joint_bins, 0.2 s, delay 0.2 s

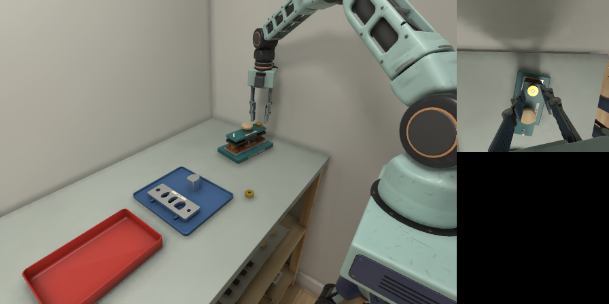R joints 36 51 6 69 -6 60 45, 550 -334 128, -1 0 -100, -96 -27 1, 40. Torso joints 432. Base. Camera 98 471 514, 51 -68 -52, -80 -61 1

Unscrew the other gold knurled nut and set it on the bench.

128 129 128 128 128 127 128 75 128 128 128 128
